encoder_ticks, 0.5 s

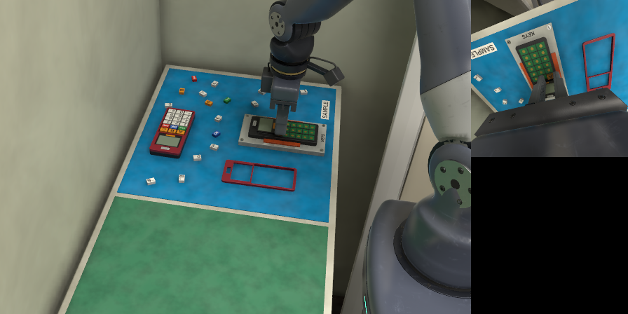R joints 46 39 101 0 39 -46, 334 -289 42, 0 0 -100, 1 100 0, 18. Torso joints 537. Base. Camera 318 643 772, 8 -74 -66, -99 -15 5
2577,2488,3203,2049,2497,1523,18,537,0,0,2048

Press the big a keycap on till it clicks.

2589,2521,3184,2049,2484,1511,18,536,0,0,2048
